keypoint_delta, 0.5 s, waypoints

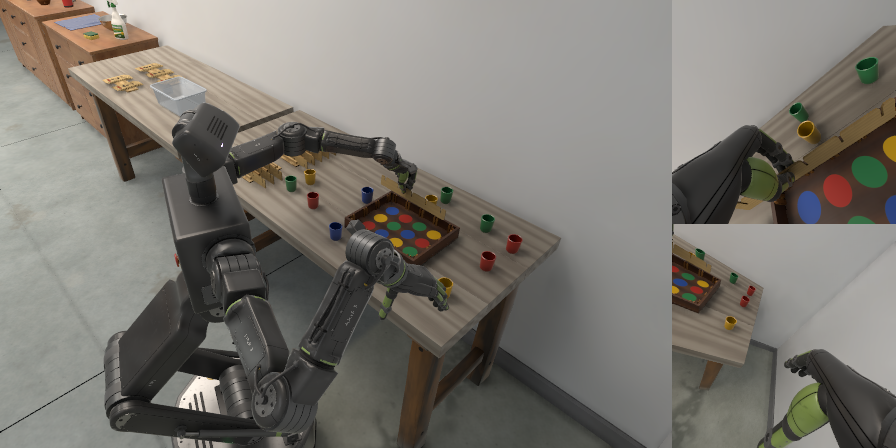R 146 721 648, 0 100 0, 93 0 38, 96, tips 15 -12 123, 21 106 124, 4 106 125, -13 107 122, -28 104 102. L 238 904 1351, 2 100 6, -73 6 -68, 0, tips 15 -39 124, 25 -52 126, 7 -52 126, -10 -43 56, -22 -42 51. Base. Camera 1012, 0 62 79, 100 0 0

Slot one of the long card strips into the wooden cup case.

R500500501499500499499500500 L515500490499500497505500503t502483493i498508497m498509495r500500500l500500500 B500500500
